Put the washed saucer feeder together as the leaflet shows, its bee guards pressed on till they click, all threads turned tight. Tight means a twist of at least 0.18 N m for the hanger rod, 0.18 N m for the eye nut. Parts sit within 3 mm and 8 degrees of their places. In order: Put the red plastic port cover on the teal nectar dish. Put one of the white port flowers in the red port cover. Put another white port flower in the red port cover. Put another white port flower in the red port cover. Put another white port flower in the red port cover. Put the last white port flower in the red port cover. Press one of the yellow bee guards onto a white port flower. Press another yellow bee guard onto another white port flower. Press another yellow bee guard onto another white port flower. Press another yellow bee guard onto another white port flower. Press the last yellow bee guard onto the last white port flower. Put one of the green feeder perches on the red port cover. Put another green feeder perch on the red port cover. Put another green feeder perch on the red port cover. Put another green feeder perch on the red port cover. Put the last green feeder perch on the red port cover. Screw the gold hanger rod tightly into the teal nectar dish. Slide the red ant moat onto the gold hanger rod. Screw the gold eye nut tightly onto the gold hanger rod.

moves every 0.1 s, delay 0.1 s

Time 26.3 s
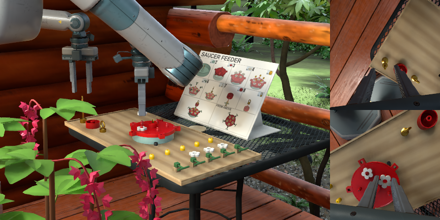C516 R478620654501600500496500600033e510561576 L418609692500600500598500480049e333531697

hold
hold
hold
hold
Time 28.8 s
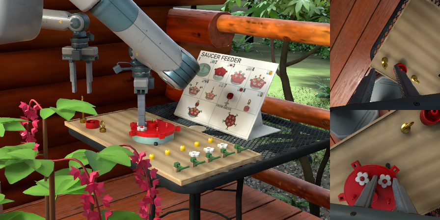C516 R478629655500600500498500600041e508563575 L418609692500600500598500480049e333531697

R499482499
R502468496500501500500
R507456491e513487499
R516460480500503500503e518488487
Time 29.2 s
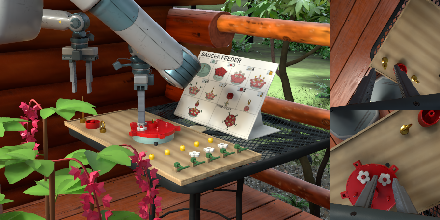C516 R478625655500600500498500600041e509562575 L418609692500600500598500480049e333531697

R527477468500505500500e521491470
R536496457499507500500e523493456
R541508451499508500500e522494447
R542512450499508500500
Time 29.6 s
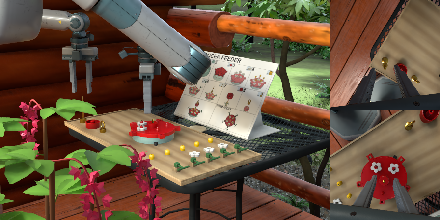C516 R486616646501600501503499600044e516558567 L418609692500600500598500480049e333531697

R542514450500508500500
R542514451500508500504
R542514450500508500500
R542514451500508500500
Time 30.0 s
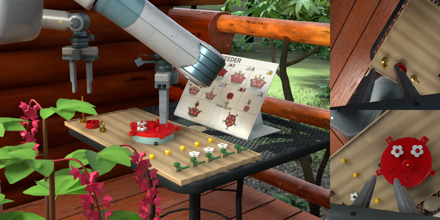C516 R500620630500600500512500599048e523555547 L418609692500600500598500480049e333531697

R542514450500508500500
R541514452500508500500
R539514454500508500500
R531516463500506500503
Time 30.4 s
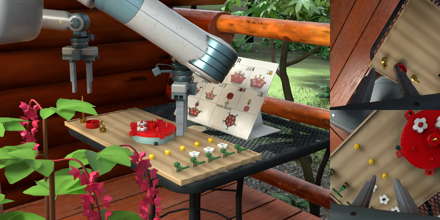C516 R515625613500600500522500598048e528548529 L418609692500600500598500480049e333531697

R520518476
R509516488
hold
hold
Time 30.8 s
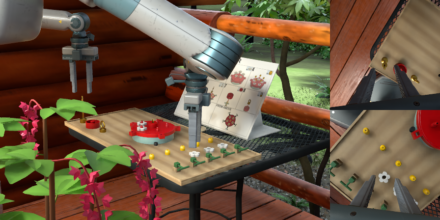C516 R523631604500600500527500596051e529545521 L418609692500600500598500480049e333531697

hold
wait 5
R498499500
hold
hold
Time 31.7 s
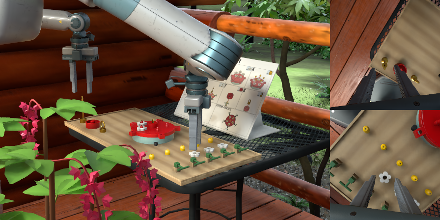C516 R523632604500600500527500596051e528545520 L418609692500600500598500480049e334531697

hold
R499506500
R499513500e494511504
R498518500
R498517500
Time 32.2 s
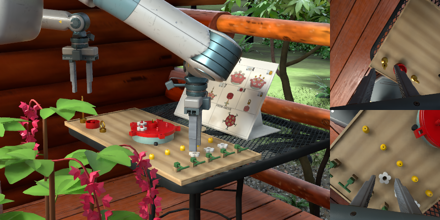C516 R523634604500600500527500596051e528546521 L418609692500600500598500480049e334531697

R498512500
hold
hold
hold
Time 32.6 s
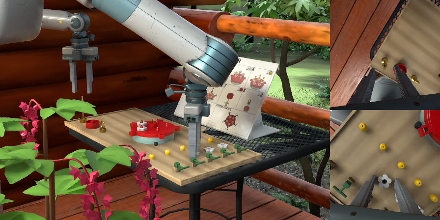C516 R523639604500600500527500596051e526549521 L418609692500600500598500480049e334531697

R499499499500501500470
hold
hold
hold
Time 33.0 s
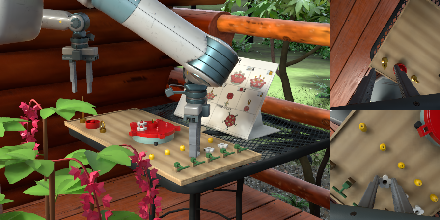C516 R523639604500600500527500596033e526549521 L418609692500600500598500480049e334531697

R499496500
R498487501
R495477505
R483473517500504500500
R470474531500509500500
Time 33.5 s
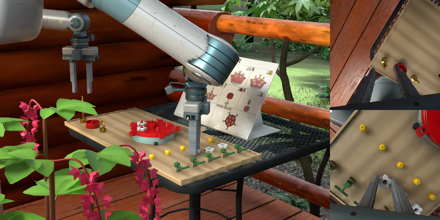C516 R523636604500600500528500596033e527548521 L418609692500600500598500480049e334531697

R460477542500512500500
R456480547500513499500
R455481548500513500500
R455483546500513500500
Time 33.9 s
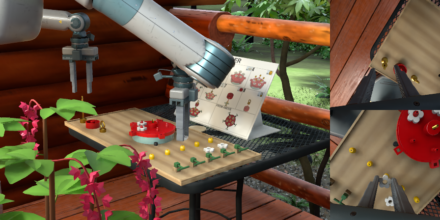C516 R512628616500600500538500592033e525553532 L418609692500600500598500480049e334531697

R460484541500511500500
R465487535500510500500
R474489527500508500500e484514534
R480493520500506500500
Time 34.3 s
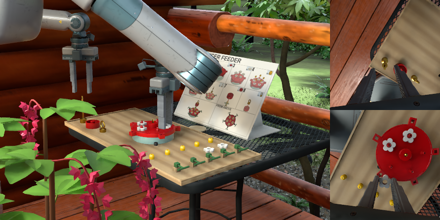C516 R497623632500600500552500585033e518561551 L418609692500600500598500480049e334531697

R488498512
R493502507
hold
R498501501
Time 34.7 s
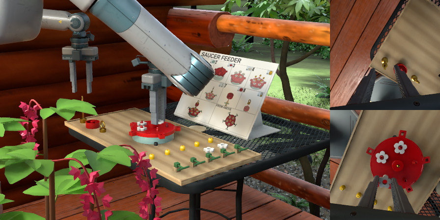C516 R493623636500600500555500583033e515563554 L418609692500600500598500480049e333531697

hold
hold
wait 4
R499506498500501500500
R499512498
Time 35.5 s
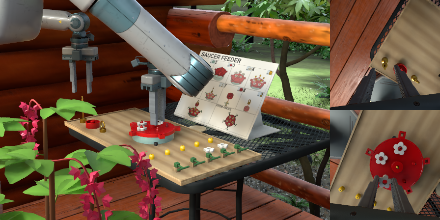C516 R493623636500600500555500583033e515563554 L418609692500600500598500480049e333531697

R499517498
R499517499
R499512499
hold
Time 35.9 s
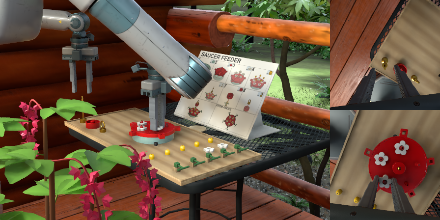C516 R493628636500600500556500583033e514564554 L418609692500600500598500480049e333531697

hold
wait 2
R500499500500500500510
R500499500500500500508
hold
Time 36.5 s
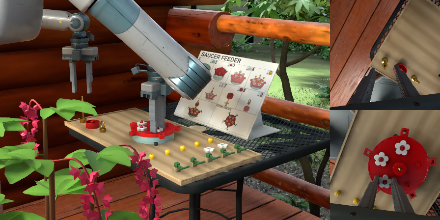C516 R493629636500600500556500583033e514565553 L418609692500600500598500480049e333531697

R499499499
R499499499
hold
hold
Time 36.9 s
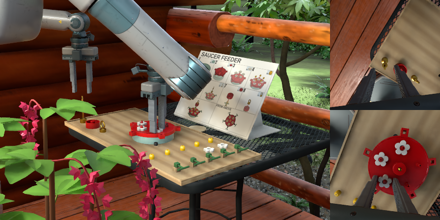C516 R493629636500600500556500583041e514565554 L418609692500600500598500480049e333531697

hold
R500492499
R500480499
R510474494500502500503
R527479485500506500500
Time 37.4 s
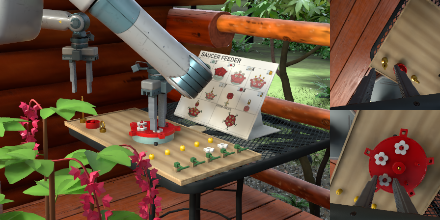C516 R493625636500600500556500583041e515563553 L418609692500600500598500480049e333531697

R545491475500510500505
R557503469500512500500e516486463
R561510466500512500500e513487461
R562514465500513500500
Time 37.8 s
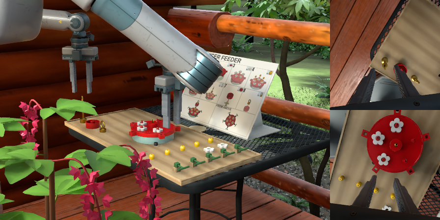C516 R510624627500600500566500575046e521558542 L418609692500600500598500480049e333531697

R561514466500513499504
R559513467500512499500
R550513472500510499500
R537513479500508500500
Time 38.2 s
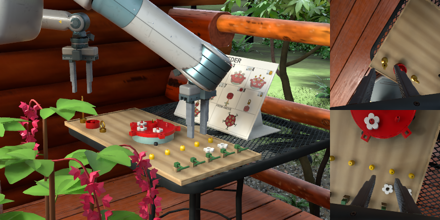C516 R530629616500600500576500565050e525553532 L418609692500600500598500480049e333531697

R521511487
R510506494
hold
hold
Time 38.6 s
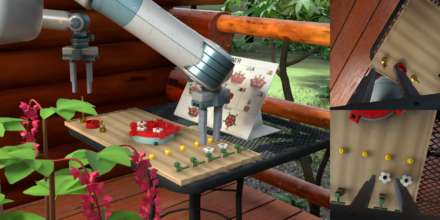C516 R536632613499600500578501562050e525552530 L418609692500600500598500480049e333531697

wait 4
R498499500
hold
hold
R498506500
R498513501
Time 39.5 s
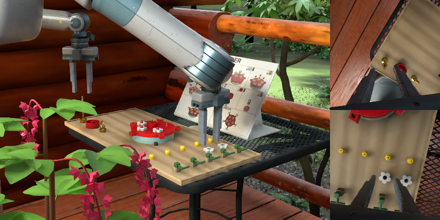C516 R536632613500600500578500562050e525552530 L418609692500600500598500480049e334531697

R498518500
R499517500
R498511500
hold
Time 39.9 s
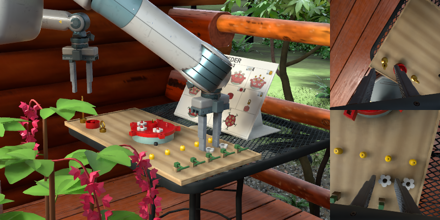C516 R536638614500600500578500562050e524554531 L418609692500600500598500480049e334531697

hold
R499499499
R499499499500501499471
hold
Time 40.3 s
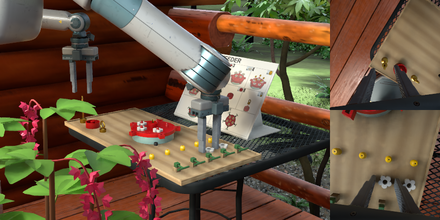C516 R535639614500600500578500562047e523555531 L418609692500600500598500480049e334531697

hold
hold
R499493500
R498482501
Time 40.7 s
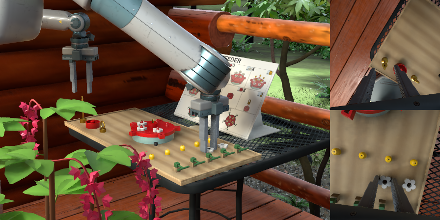C516 R535639613500600500579500561033e523555531 L418609692500600500598500480049e334531697

R491474509500501500500
R478471522500504500500
R465475535500507500500e492513532
R458480544500508500500
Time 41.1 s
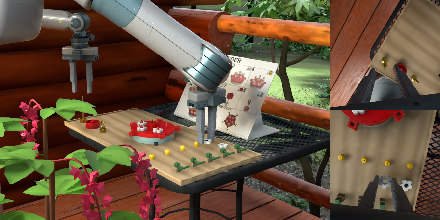C516 R532632618500600500580500559033e524554532 L418609692500600500598500480049e334531697

R455484547500509500500
R455485548500509500500
R454486548500509500500
R454486547500509500500
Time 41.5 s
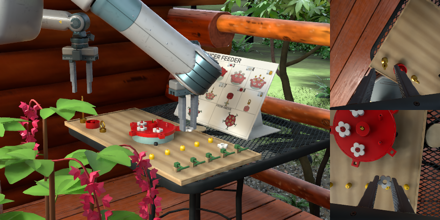C516 R517626633500600500586500551033e520560546 L418609692500600500598500480049e334531697

R455486547500509500500e476513553
R455486547501509500500e479506552
R458487543501508500500e484499549
R464488538501507500500e488494544
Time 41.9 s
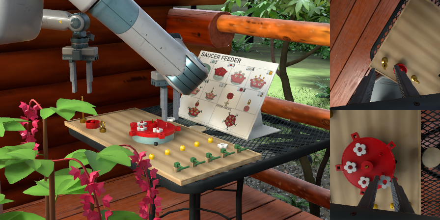C516 R500622651500600500592500540033e511563567 L418609692500600500598500480049e334531697

R471493529500506500500e492492535
R479499520e495493525
R487505512500503500500e497495516
R494507505
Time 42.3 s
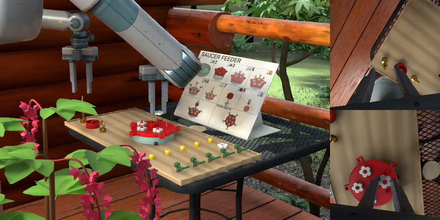C516 R493621659500600500593500536033e509561575 L418609692500600500598500480049e333531697

R498507502
hold
hold
R499499499
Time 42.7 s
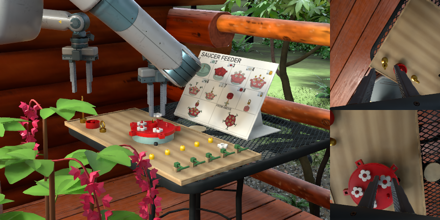C516 R492623660500600500594500534033e509561577 L418609692500600500598500480049e333531697

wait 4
R500499499
hold
hold
R500506499
R500512500
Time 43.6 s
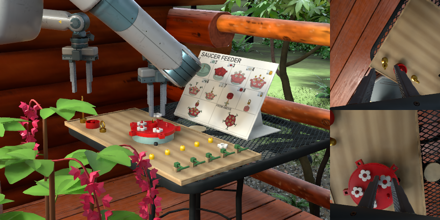C516 R492623660500600500594500534033e509561576 L418609692500600500598500480049e333531697

R500517500500499500500
R500517500
R500512499
hold
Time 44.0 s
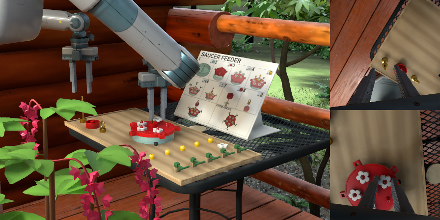C516 R492628660500600499594500535033e508562576 L418609692500600500598500480049e333531697

hold
hold
hold
R499499499500500500510
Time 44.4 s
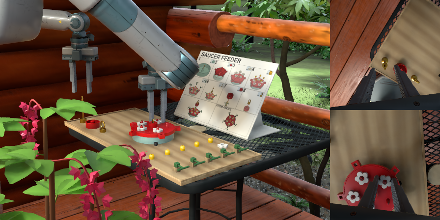C516 R492629660500600500594500535033e507563576 L418609692500600500598500480049e333531697

R499499499500500500508
hold
hold
R500493499
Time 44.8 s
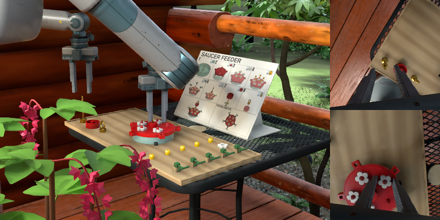C516 R492629660500600500594500535041e507563576 L418609692500600500598500480049e333531697

R500481499
R508474494501504500500
R522475485501511500500
R538485474500519500503
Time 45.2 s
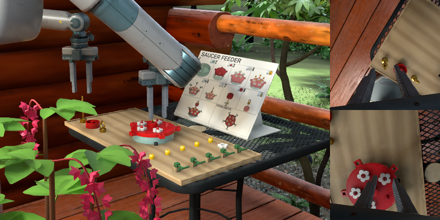C516 R493624659500600500594500533041e509561576 L418609692500600500598500480049e333531697

R548496466500524500500e516498467
R554505463500526500500e514499463
R556509462500527500500e513499463
R556510462500527500503e512497464
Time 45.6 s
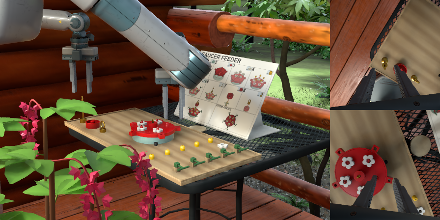C516 R509623649500600500600500507044e515560565 L418609692500600500598500480049e333531697

R556510462500527500500e511497466
R556509462500527500500
R556510462500527499500
R555509463500527499503
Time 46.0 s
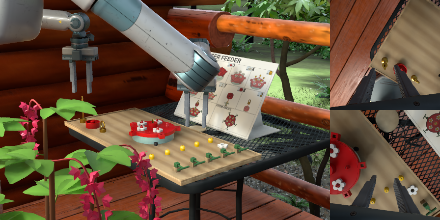C516 R528626636499600500597501475047e519559553 L418609692500600500598500480049e333531697

R552509464500526499500
R543509469500521499500
R531511478500515499500
R518509487500509499500
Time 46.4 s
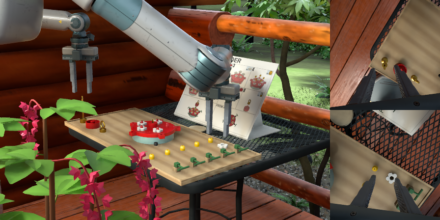C516 R545630625500600500586500449050e522557543 L418609692500600500598500480049e333531697

R508506494
hold
hold
R499499499500500500500
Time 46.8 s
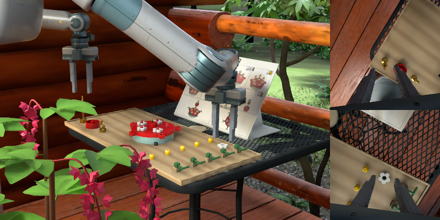C516 R549632623500600500583500444050e522557542 L418609692500600500598500480049e333531697

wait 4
R498498500
R498498501
hold
hold
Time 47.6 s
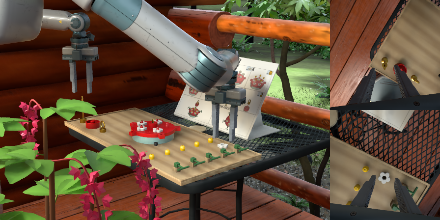C516 R549632623500600500583500444050e522557542 L418609692500600500598500480049e333531697

hold
R498506500
R498513500
R498518499
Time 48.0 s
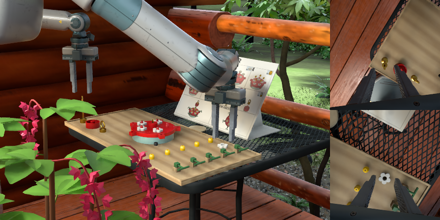C516 R548633623500600500583500444050e522557542 L418609692500600500598500480049e333531697

R499517499
R499511499
hold
hold
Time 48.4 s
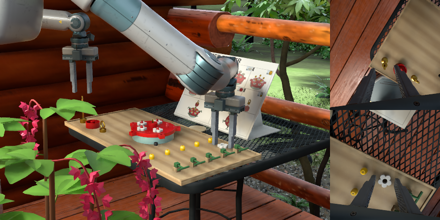C516 R548639623500600500583500444050e520559543 L418609692500600500598500480049e333531697

hold
R499499500500500500471
hold
hold
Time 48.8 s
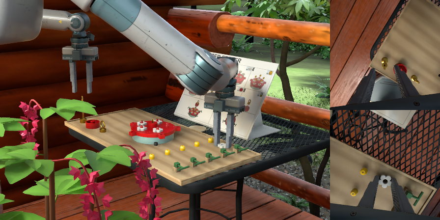C516 R548639623500600500583500444032e520559543 L418609692500600500598500480049e333531697

R499498500
R498492500
R497482501
R487475506500502500500e500499503
R471474515500505500500
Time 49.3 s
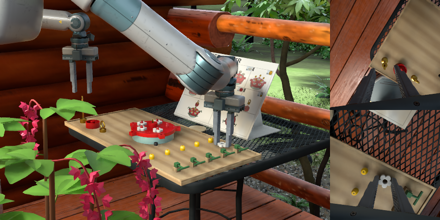C516 R548637623500600500583500444033e521558543 L418609692500600500598500480049e333531697

R456478522500508500500
R446482528500510500500
R443484529500511500500
R442485530500511500500
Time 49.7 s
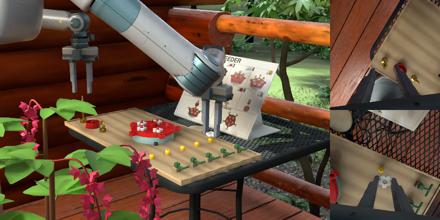C516 R536630630500600501579500438033e519560546 L418609692500600500598500480049e333531697

R443485529499511500500
R443485529499511500500e486508533
R448487527500510500500e492501531
R454489523500508500500e498495528
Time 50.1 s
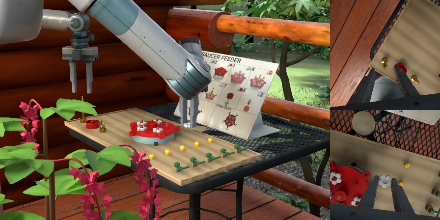C516 R517625640501600500570500429033e513565555 L418609692500600500598500480049e334531697

R464491519500507501500
R472493514500505501500e497497519
R480496509500504501500e499496514
R488500505e503494508
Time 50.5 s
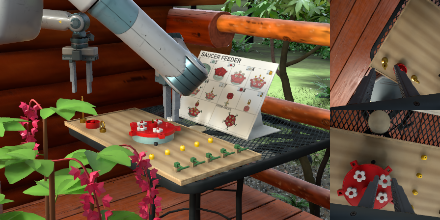C516 R504622647501600500563499423033e512564562 L418609692500600500598500480049e334531697

R493502502e503495505
hold
R499500500
hold
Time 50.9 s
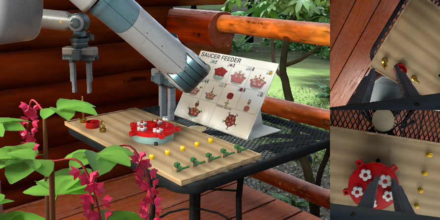C516 R501623648500600500562500421033e513562564 L418609692500600500598500480049e333531697

hold
hold
R500499499
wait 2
R500506499
R500512499500501500500
R500517498
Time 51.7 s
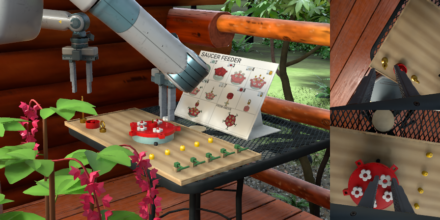C516 R501623648500600500562500421033e513562564 L418609692500600500598500480049e333531697

R500517499
R499512499
hold
hold
